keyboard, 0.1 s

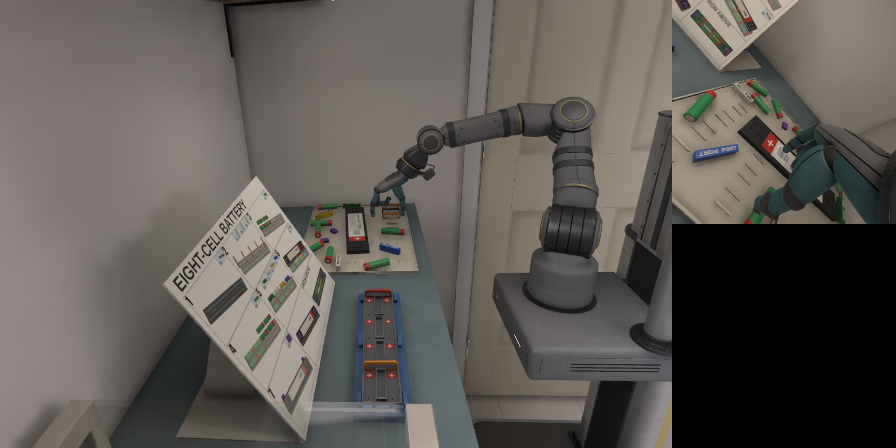R 110 443 1051, 0 100 1, -100 0 7, 43, tips 13 1 104, 13 77 105, 5 36 62. Base. Camera 1389, -2 41 91, 100 6 0

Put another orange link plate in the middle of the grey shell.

> d4 w23
